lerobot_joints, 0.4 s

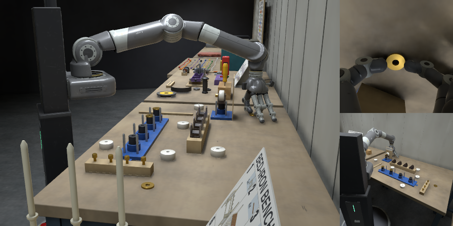R joints 6 71 -37 48 13 82 35, 757 -258 10, 0 0 -100, -6 -100 0, 28, tips 0 -28 158, 30 117 164, 0 23 159, -30 115 165. Torso joints 767. Base. Camera -207 -1558 443, 37 89 -26, 92 -39 -1
{"j1.pos": 6.0, "j2.pos": 71.2, "j3.pos": -36.6, "j4.pos": 48.5, "j5.pos": 13.4, "j6.pos": 82.1, "j7.pos": 35.3, "grip.pos": 18, "thumb_x.pos": 0.0, "thumb_y.pos": -27.9, "thumb_z.pos": 157.9, "index_x.pos": 30.3, "index_y.pos": 116.9, "index_z.pos": 163.8, "middle_x.pos": 0.0, "middle_y.pos": 23.4, "middle_z.pos": 159.4, "ring_x.pos": -30.3, "ring_y.pos": 115.4, "ring_z.pos": 164.9, "t1.pos": 766.9, "forward.pos": 0.0, "left.pos": 0.0, "turn_left.pos": 0.0}

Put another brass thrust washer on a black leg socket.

{"j1.pos": 4.6, "j2.pos": 64.5, "j3.pos": -39.3, "j4.pos": 51.4, "j5.pos": 10.8, "j6.pos": 87.9, "j7.pos": 31.7, "grip.pos": 9, "thumb_x.pos": 0.0, "thumb_y.pos": -22.2, "thumb_z.pos": 156.0, "index_x.pos": 30.3, "index_y.pos": 110.8, "index_z.pos": 167.6, "middle_x.pos": 0.0, "middle_y.pos": 15.9, "middle_z.pos": 157.4, "ring_x.pos": -30.3, "ring_y.pos": 113.9, "ring_z.pos": 166.7, "t1.pos": 767.5, "forward.pos": 0.2, "left.pos": 0.0, "turn_left.pos": 0.0}
